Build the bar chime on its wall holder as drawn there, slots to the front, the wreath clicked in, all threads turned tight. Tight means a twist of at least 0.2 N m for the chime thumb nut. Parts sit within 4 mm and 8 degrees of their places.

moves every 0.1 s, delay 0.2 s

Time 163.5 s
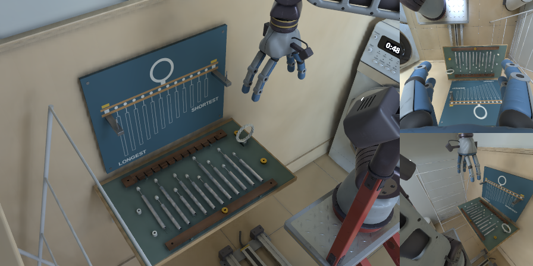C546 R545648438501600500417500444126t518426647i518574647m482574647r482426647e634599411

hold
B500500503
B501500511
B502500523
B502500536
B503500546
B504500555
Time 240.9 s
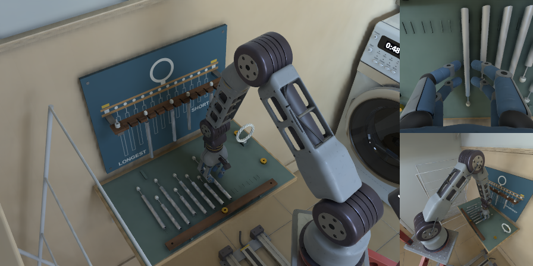C546 R511784473500600500417500444018t519483647i518517647m482517646r482483647e537635443

hold
hold
hold
hold
hold
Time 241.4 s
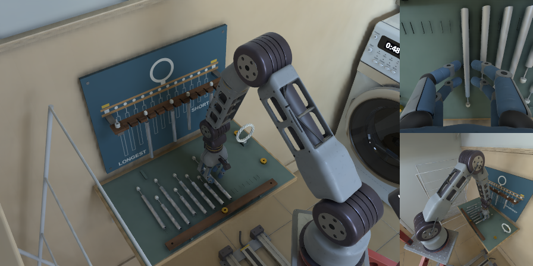C546 R511784473500600500417500444018t519483647i518517647m482517646r482483647e537635443

hold
hold
hold
hold
hold
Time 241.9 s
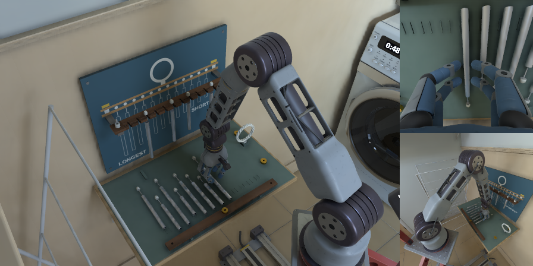C546 R511784473500600500417500444018t519483647i518517647m482517646r482483647e537635443

R500504500
R500508500
R500512500
R500512500
R500511500
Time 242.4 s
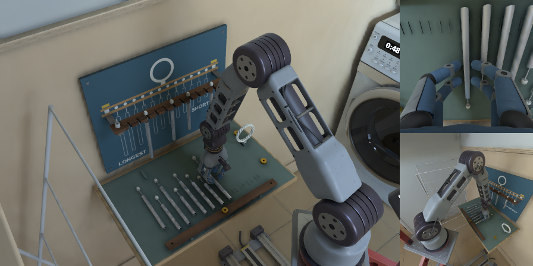C546 R511786473500600500417500444018t519483647i518517647m482517646r482483647e535637444

R500507500
R500504500
hold
Rt500499500
hold
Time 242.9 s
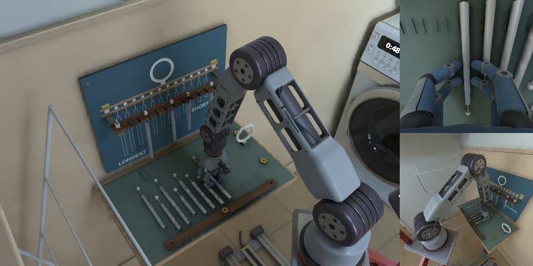C546 R511789473500600500417500444018t519483647i518517647m482517646r482483647e534639445

hold
hold
hold
hold
hold
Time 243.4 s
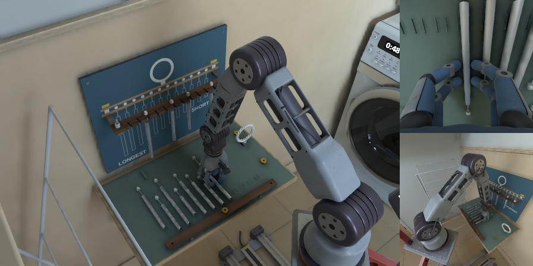C546 R511789473500600500417500444018t519483646i518517646m482517646r482483647e534639446

hold
hold
Rt500503500i500497500m500498500r500503500
R500504500t500505500i500495500m500496500r500505500
hold
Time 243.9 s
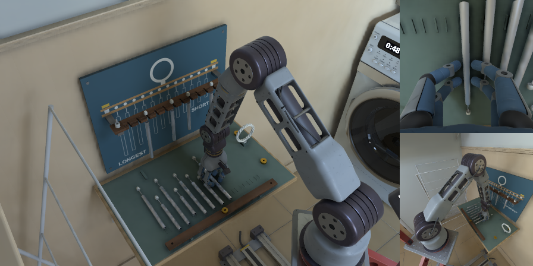C546 R511789473500600500417500444018t519483646i518517646m482517646r482483647e534639446

Rt500505500i500496500m500496500r500505500
Rt499500500i500496500m500496500r500505500
Rt500501500i500499500m500499500r500501500
Rt500504499i500494498m500495498r500506498
Rt500507497i500491496m500492496r500509496
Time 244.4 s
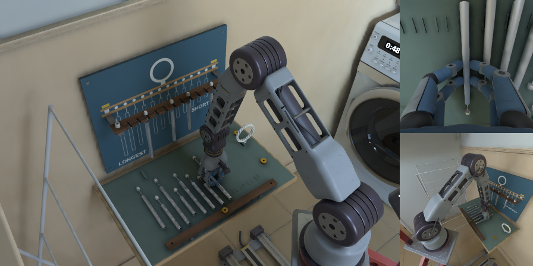C546 R511789473500600500417500444010t518487647i518513647m482513647r482487647e534639445

hold
R500502500
R500496499i500493497
R499487498500499501500
R493475493504499504500
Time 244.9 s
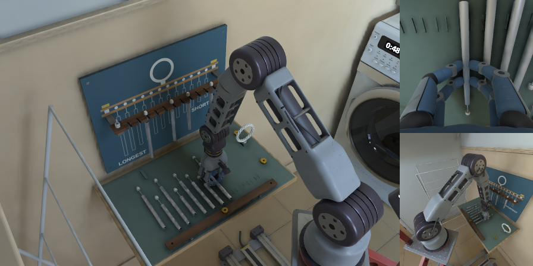C546 R511790473500600500417500444008t518488646i518512646m482512646r482488646e534639445

R485467487508499508500
R477466479513499514500
R471469476517500518500
R468472477520500519500
R466473480521500518500
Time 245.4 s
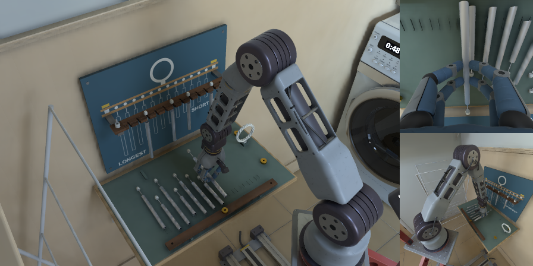C546 R503775467485598514418496443008t518488646i518512646m482512646r482488646e538625431

R464474484522499517500
R463476487523498517500
R462478491523499516500
R461479495524500515500
R461480498524500515500
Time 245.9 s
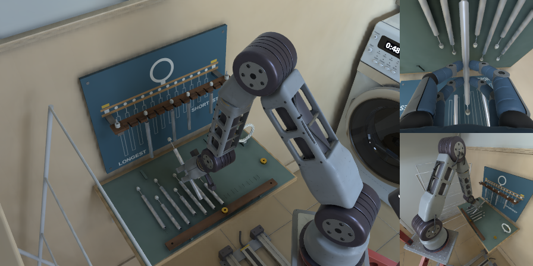C546 R484761460457575549421494439008t518488646i518512646m482512646r482488646e529623415

R461482500525500515500
R463484503525502514500
R463486504524503514500
R461484506522504515500
R460484507520504516500
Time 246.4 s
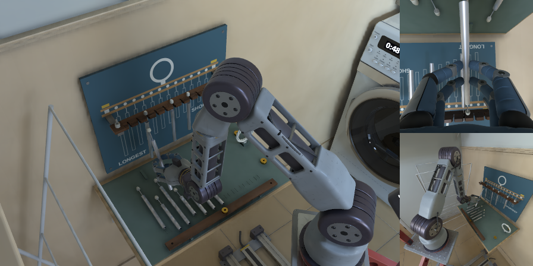C546 R464750461443535575420501439008t518488646i518512646m482512646r482488646e511637408

R468487506515503513500
R479492504509502508500
R489495502505501504500
R496499501502500502500
hold
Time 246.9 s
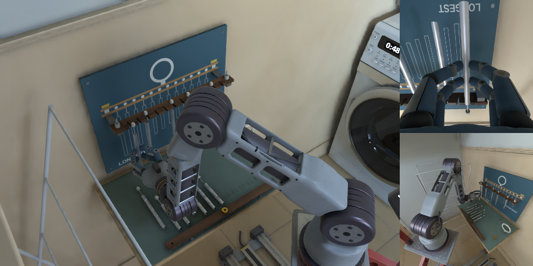C546 R448743463444501583417500444008t518488646i518512646m482512646r482488646e501649406

hold
hold
R497500504
R494500508501500500500
R492501512
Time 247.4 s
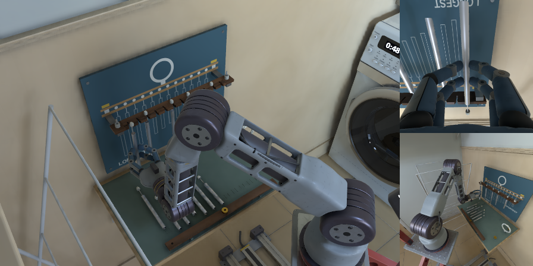C546 R447743464444500583417500444008t518488646i518512646m482512646r482488646e501650407

R492501513
R492503512
R494505509
R496506505
R499505502
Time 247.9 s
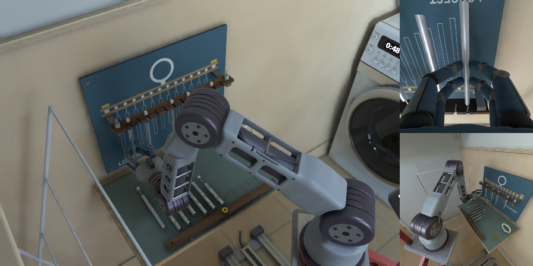C546 R443744470444499583417500444008t518488646i518512646m482512646r482488646e500653411

hold
R500501500
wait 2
Rt500503499i500496499m500496499r500504498
R500501499t500499500i500499500m500499500r500501500
R504501493i500501500m500501500r500499500
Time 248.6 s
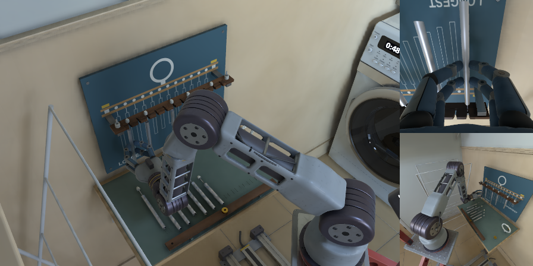C546 R443745471444499583417500444008t518488646i518512646m482512646r482488646e500654411

R510502487499500499500
R521505483495498496500t500499500i500501500m500501500r500499500
R529508483490497491500i500502500m500502500r500498500
R534510488484496488500t500497500i500503500m500503500r500497500
R534513494479496487500i500503500r500497500
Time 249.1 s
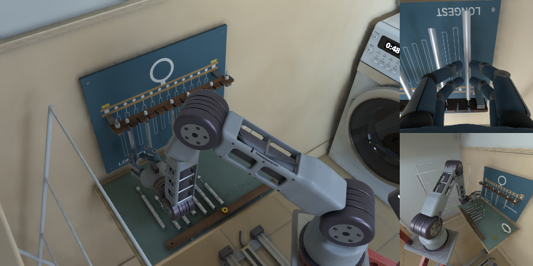C546 R452748463442512580419502441013t518485646i518514646m482514646r482486646e502649408

R536515497476497486500m500502500
R536516497475497485500
R538516497474498486500r500499500
R539517498475499486500i500501500
R539519499475500485500
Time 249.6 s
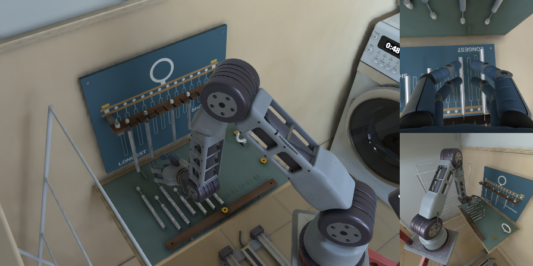C546 R470757461446554564422495438017t518483646i518516646m482516646r482483646e519630413

R540521500476500484500
R539521500476500483500
R538522501477500482500
R538523501478500481500
R537524501479500480500
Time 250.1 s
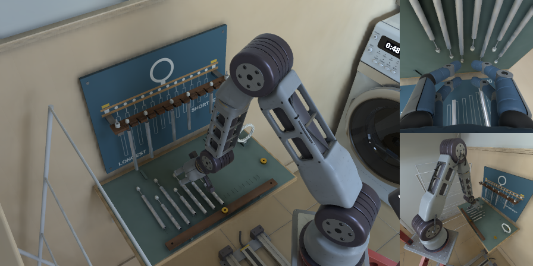C546 R491769459467588533420491441018t518483646i518517646m482516646r482483646e534623422

R535524501481499480500
R532524501483499481500
R525522501488500486500
R514517500494501492500
R506510499498500497500
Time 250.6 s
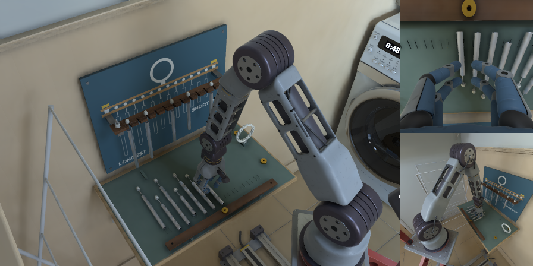C546 R509781459497600502418499442018t518483646i518517646m482516646r482483646e534630434

hold
hold
hold
hold
hold
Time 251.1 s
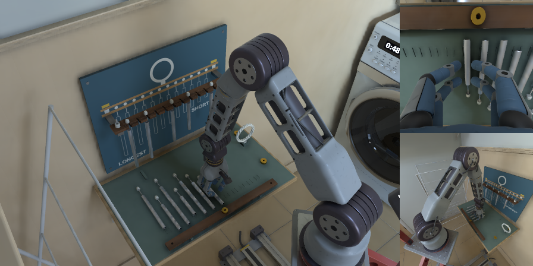C546 R511784458500600500418500442018t518483646i518517646m482516646r482483646e533632436

hold
hold
hold
hold
hold
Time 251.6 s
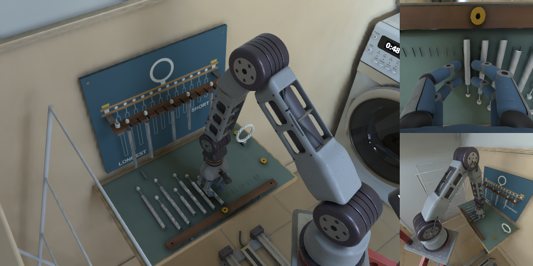C546 R511784458500600500418500442018t518483646i518517646m482516646r482483646e533632436

hold
hold
hold
R500501500
R500504501
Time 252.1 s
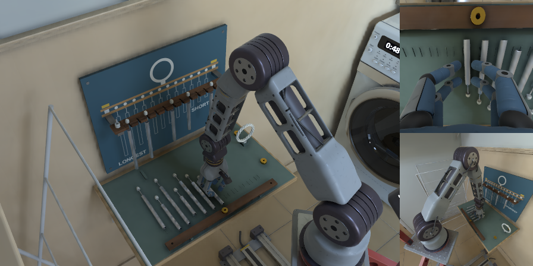C546 R511784458500600500418500442018t518483646i518517646m482516646r482483646e533632436

R500508501
R500511501
R500513501
R500511501
R500508500
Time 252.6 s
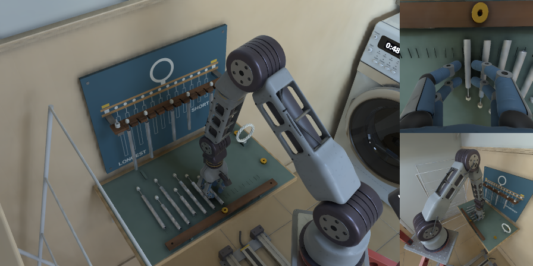C546 R511788459500600500418500442018t518483646i518517646m482516646r482483646e531635438

hold
Rt500499501i500500501m500501501
hold
hold
hold
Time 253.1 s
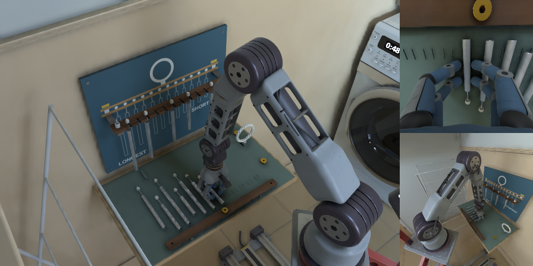C546 R511789459500600500418500442018t518483646i518517646m482517646r482483646e531636439

R500503500
Ri500501501
Rt500498501
hold
Rm500502500
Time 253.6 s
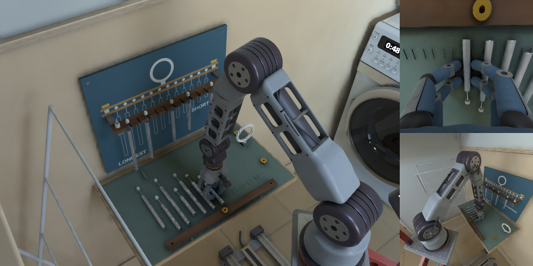C546 R511789459500600500418500442017t518483647i518517646m482516646r482483646e531636439

hold
hold
hold
Ri500502501m500499500
Rt500502500i500498500m500498500r500502500
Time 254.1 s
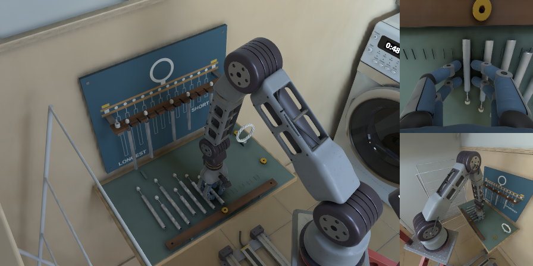C546 R511789459500600500418500442017t518483647i518517646m482518646r482483646e531636439

R500504500t500505500i500495500m500495500r500504500
Rr500504500
Rt500505500m500495500r500504500
Rt500505500i500501500m500495500r500505500
Rt500505500i500501500m500495500r500500501
